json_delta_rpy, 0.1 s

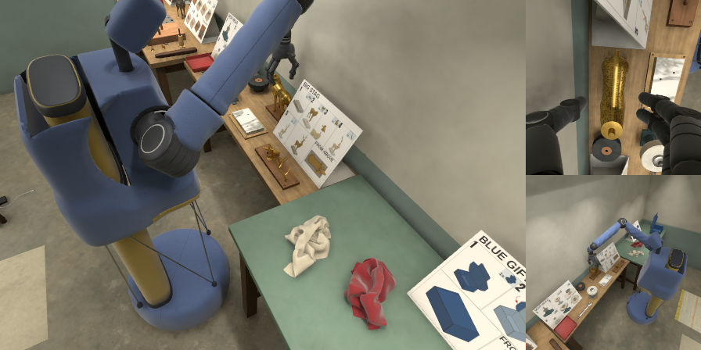R 770 226 996, 0 -1 -100, -100 8 0, 85, tips 0 -56 177, 15 52 178, -15 52 178. Base. Camera -54 -917 1773, 37 58 -72, 85 -52 2

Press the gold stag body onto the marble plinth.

{"arm": {"position": {"x": 0.1, "y": 0.1, "z": -1.8}, "grip": 0.55}}
